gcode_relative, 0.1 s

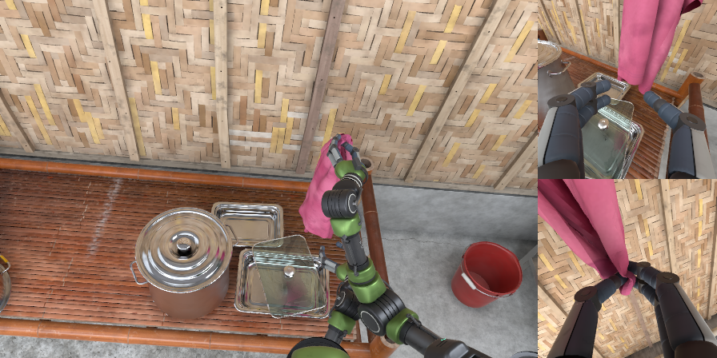R 747 142 755, 97 24 -3, -23 95 21, 0, tips 0 -4 145, 12 3 146, -12 5 148. L 608 100 369, 84 45 -29, 47 -88 -1, 45, tips 0 32 145, 12 -30 146, -12 -31 146. Camera -176 384 1783, 60 -3 -80, 4 -100 7

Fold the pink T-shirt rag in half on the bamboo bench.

T1 G91 G1 X0.0 Y0.0 Z0.0 A0.0 B0.0 C0.0 S0.3
T2 G91 G1 X3.1 Y-3.4 Z1.2 A-0.1 B-0.1 C2.0 S44.9
